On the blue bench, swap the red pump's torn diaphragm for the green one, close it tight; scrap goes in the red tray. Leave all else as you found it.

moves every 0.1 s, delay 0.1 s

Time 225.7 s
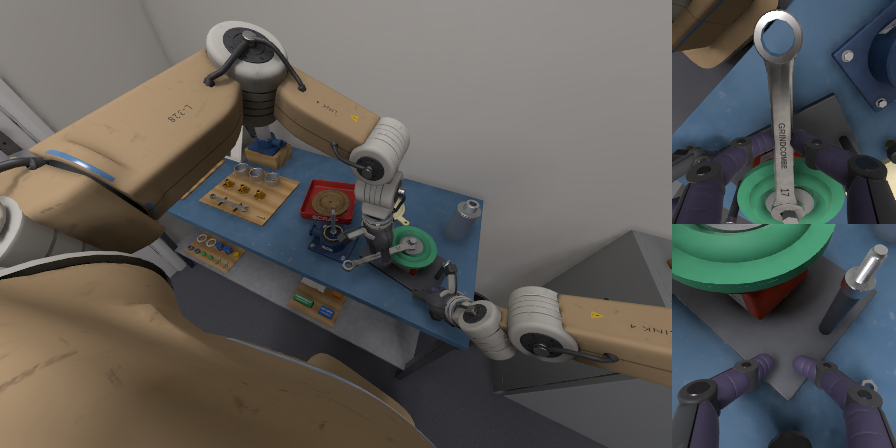C550 R562644312499578563600501501015t500484646i500515646e604551251 L526623325512599504460501592011t500513645i500486646e472527333 E532550

R499502498 L493499493
R499495498t500490504 L493499494
R500490499t500494502i500509503 L493498494
R500487499t500503500i500504501 L493498493
R499490498t500508498i500493498 L495498494
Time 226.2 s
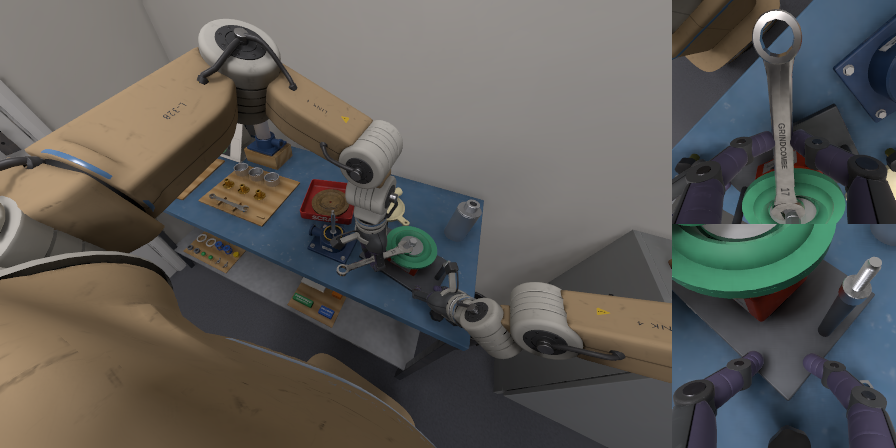C550 R562641311499579562600500501034t500475649i500525650e604550250 L522623322512599504460501592011t500513645i500486646e470526333 E532550

R499495499t500509497i500491497
Ri500492497
hold
hold
hold
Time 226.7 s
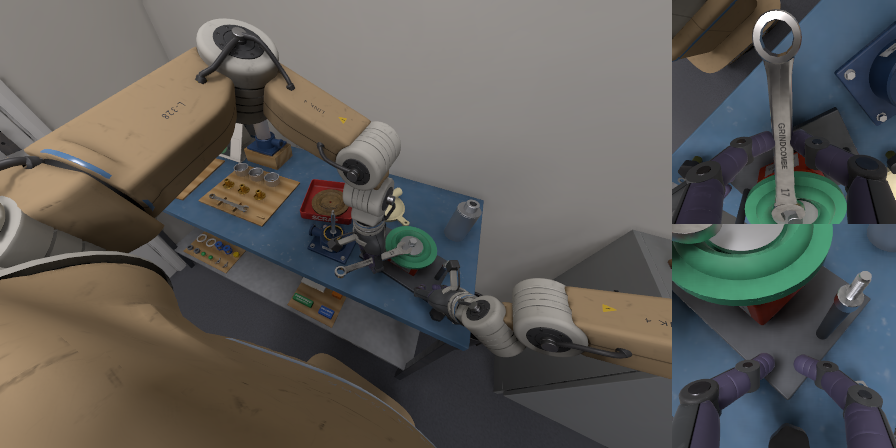C550 R562640311499579562600500501015t500484646i500516647e604548250 L522623321512599504461501592011t500513645i500486646e469526333 E532550

R500499498
L500499498
hold
hold
hold
R500487499499500500500 L499487499
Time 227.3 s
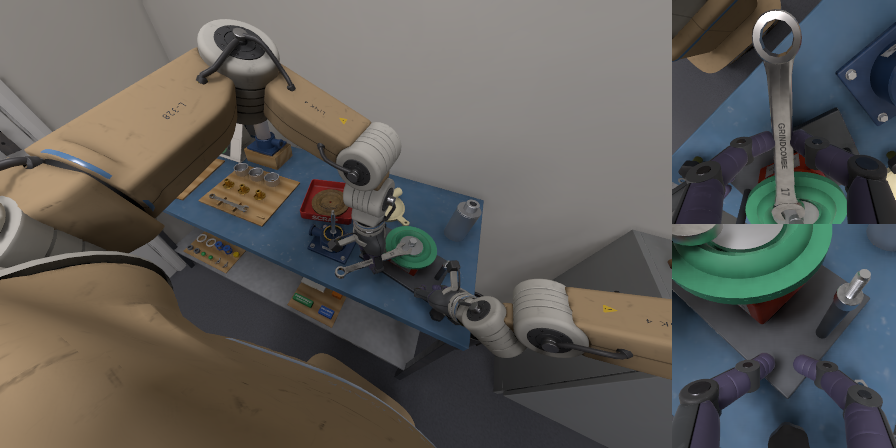C550 R562640311499579562600500501015t500484646i500516647e604548250 L522623321512599504461501592011t500513645i500486646e470526333 E532550

R500474500498500500500 L499475499
R500461504497500499500 L499462499
R501455510495500499500 L497455501
R504457526493501499500 L486454507e480469497
R507463541492501499500 L473460515
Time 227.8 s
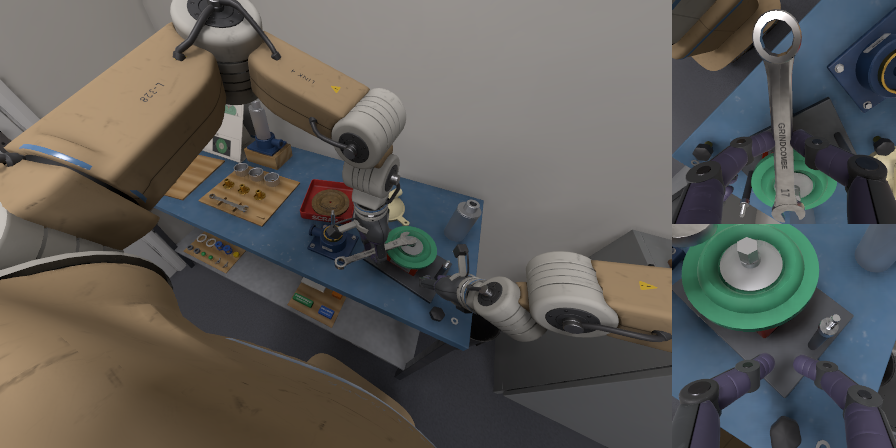C550 R563624314499582557600500502015t500484646i500516647e602534252 L521607322512599504461501592011t500513645i500486646e463514332 E532550

R507470547493501499500 L461476523
R507474545494500499500 L454490527
R506479535496500499500 L451498529
R504484523498500499500 L451499528
R503491511499500499500 L450498528500500501500e453505498
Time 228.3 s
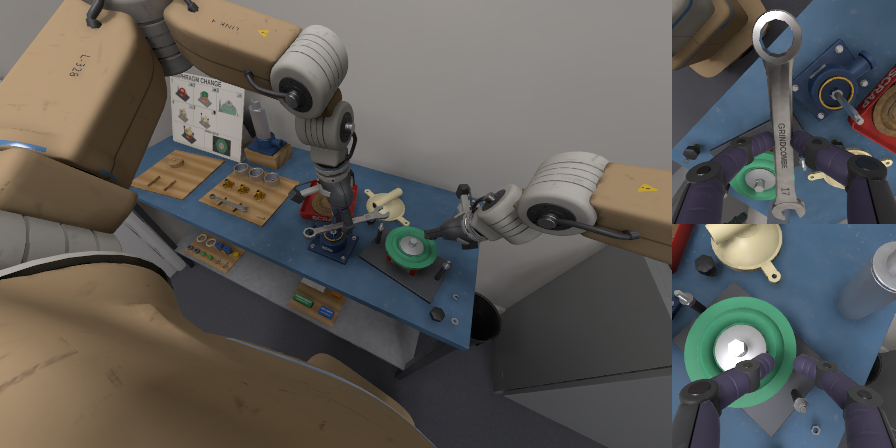C550 R566612334501588548600498501015t500484646i500516647e592528257 L502599333512599504461501592011t500513645i500486646e443512334 E532550

R502496503 L450498528e455506495
L451498528e458508493
L451499528i500538475e461509491
L451498529
L452498528
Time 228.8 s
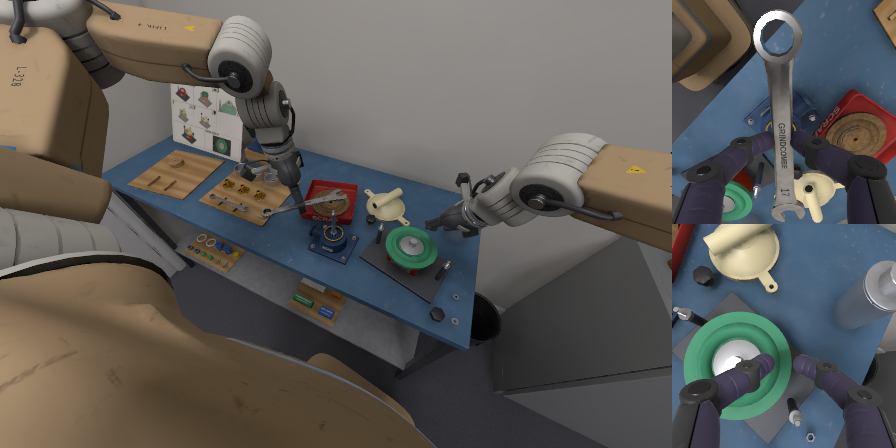C550 R567610337502588547600498501015t500484646i500516647e589528259 L474599350512599504461501592010t500513645i500486646e415517330 E532550

L452499527
L452502527
L460515524
L468529519
L481541511
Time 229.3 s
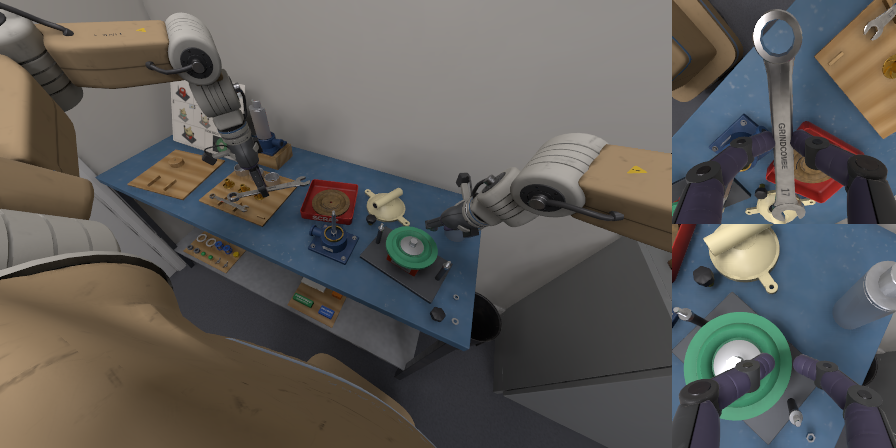C550 R567610337502588547600498501015t500484646i500516647e590528259 L453602363512599503461502592010t500513645i500486645e405522326 E532550

L493543503
L499537499
L501525499e505516505
L502513498
hold
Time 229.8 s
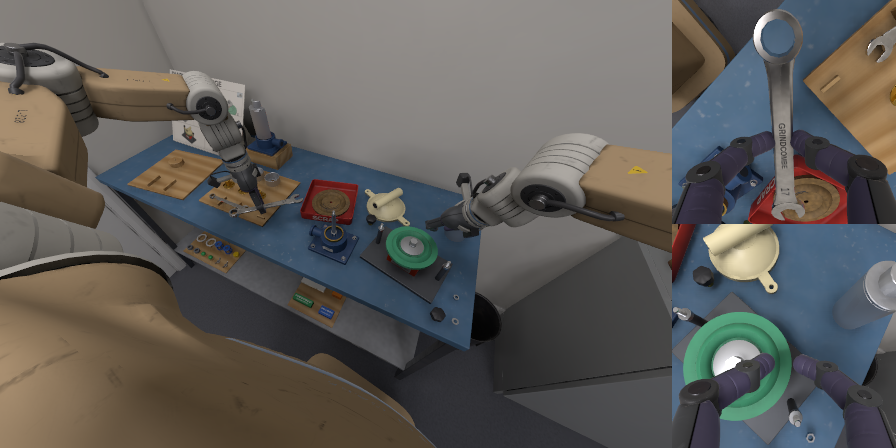C550 R567610337502588547600498501015t500484646i500516647e590528258 L447622366511599504461501592010t500513645i500486645e404531328 E532550

hold
hold
hold
hold
L501497499
R501498498
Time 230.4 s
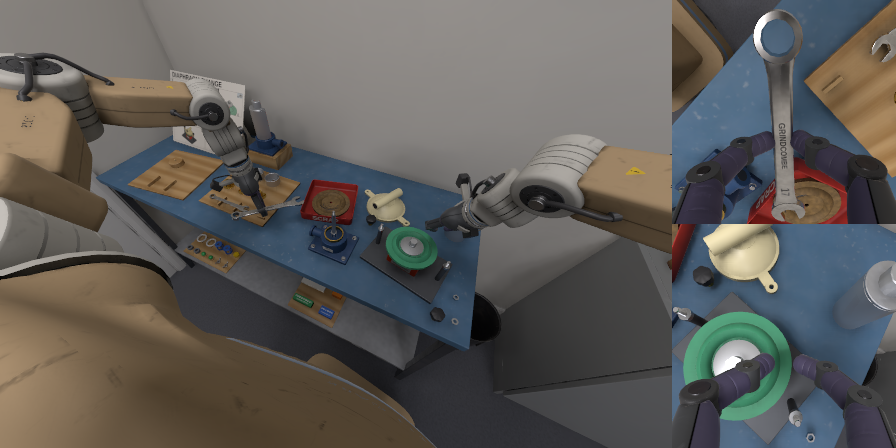C550 R567611337502588547600498501015t500484646i500516647e590528259 L447623366511599504461501592010t500513645i500486645e404532328 E532550

hold
hold
R500499498
hold
B500505501
B501513502
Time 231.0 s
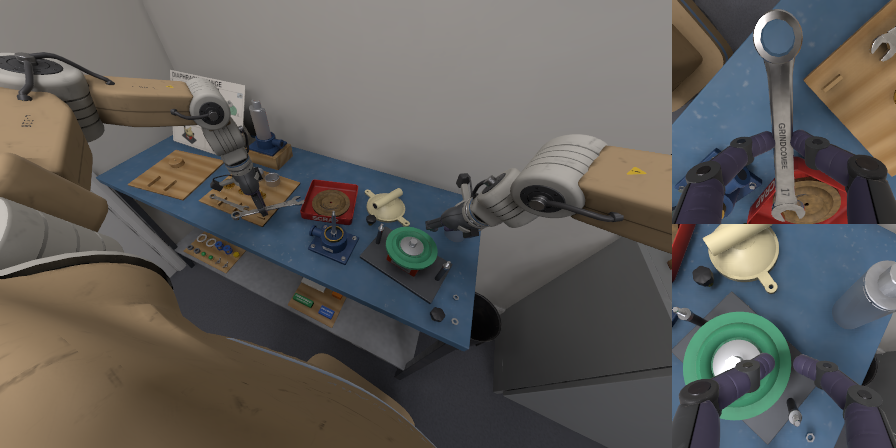C550 R567611337502588547600498501015t500484646i500516647e589528259 L448623366511599504461501592010t500513645i500486645e404532328 E532550

B503523504
B503533505
B504543507
L499498499 B505551508
B505557509
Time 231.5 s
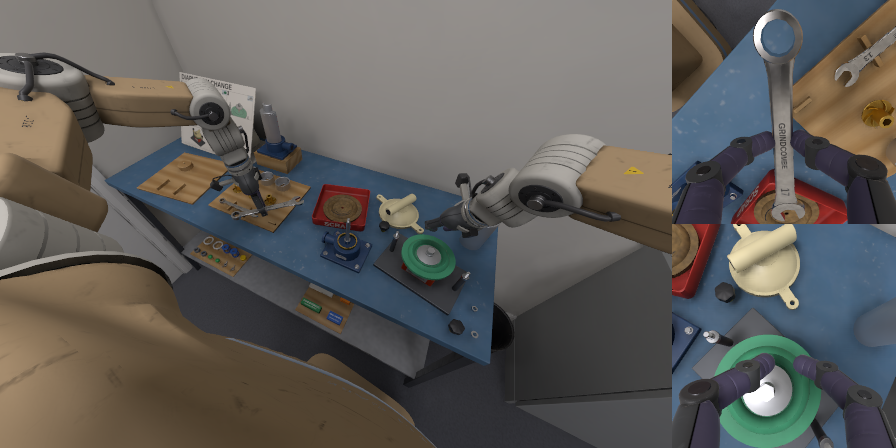C550 R567611338501588547600498501015t500484646i500516647e589528259 L447623367511599504461501592010t500513645i500486645e404532328 E532550

B505564510
B506568512
B506569512
B506573512
B506572512
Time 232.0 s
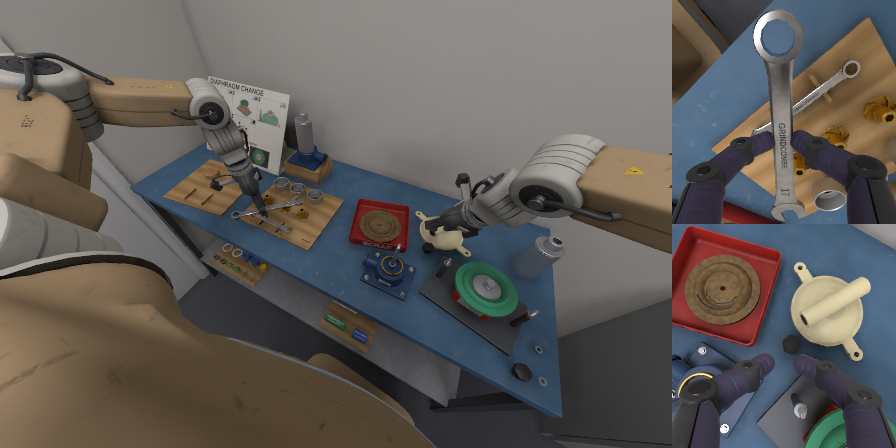C550 R567611337502588547600498501015t500484646i500516647e589528259 L447623366511599504461501592010t500513645i500486645e404532328 E532550

B506569511
B506566511
B506561510
B505555509
B504546508
